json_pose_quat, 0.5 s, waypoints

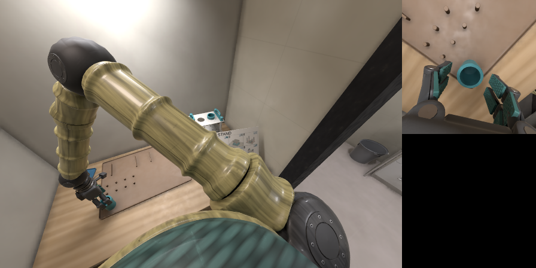R 643 206 103, 0 0 -100, -98 -22 0, 78. Base. Head -36 43. Camera 118 -49 828, 59 -42 -68, -58 -81 0
{"arm": {"position": [0.643, 0.206, 0.103], "rotation": [0.001, -0.780, 0.626, 0.000], "gripper": 0.078}, "base": [0.000, 0.000, 0.000], "head": [-0.622, 0.754]}

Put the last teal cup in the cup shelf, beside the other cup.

{"arm": {"position": [0.641, 0.205, 0.074], "rotation": [0.001, -0.783, 0.623, 0.000]}, "head": [-0.620, 0.753]}
